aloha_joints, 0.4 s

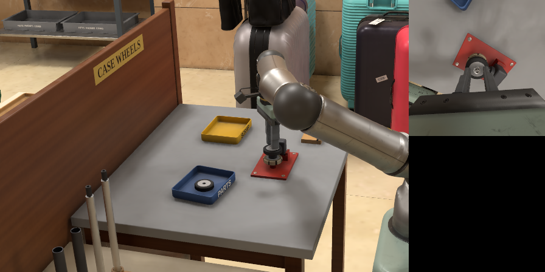R joints -40 58 -96 113 58 82 72, 449 -158 86, 0 0 -100, 58 -82 0, 25. Torso joints 380. Base. Camera 29 1478 885, 32 -85 -42, -94 -33 -6
[-0.694, 1.006, -1.668, 1.968, 1.015, 1.434, 1.264, 0.22, 0.380, 0.000, 0.000, 0.000]

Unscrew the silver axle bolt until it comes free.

[-0.682, 1.088, -1.720, 1.965, 1.071, 1.510, 1.681, 0.22, 0.380, 0.000, 0.000, 0.000]
